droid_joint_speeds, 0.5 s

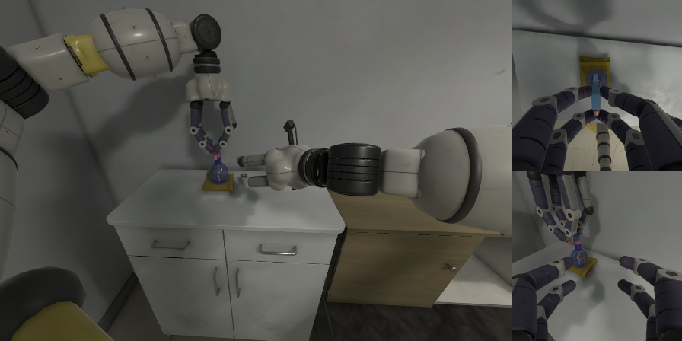R joints 112 15 -96 110 -137 37 -16, 683 284 161, 51 79 -35, 84 -54 -1, 98, tips 30 -62 234, 29 62 234, -29 62 234, -29 -62 234. L joints -42 134 64 84 -61 103 -28, 696 477 200, 0 0 -100, 47 -88 0, 11, tips 30 16 234, 29 -21 234, -29 -10 235, -29 10 235. Torso joints 402. Camera 164 41 431, 80 40 -45, 45 -89 0

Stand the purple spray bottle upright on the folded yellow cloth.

[0.00, 0.00, 0.00, 0.00, 0.00, 0.00, 0.00, 0.51, 0.000, 0.000, 0.000, 0.000, 0.000, 0.000, 0.000, 0.000, 0.000, 0.000, 0.000, 0.000, 0.04, 0.00, -0.01, 0.08, -0.04, -0.01, 0.01, 1.00, 0.000, 0.000, 0.000, 0.000, 0.000, 0.000, 0.000, 0.000, 0.000, 0.000, 0.000, 0.000, 0.000]
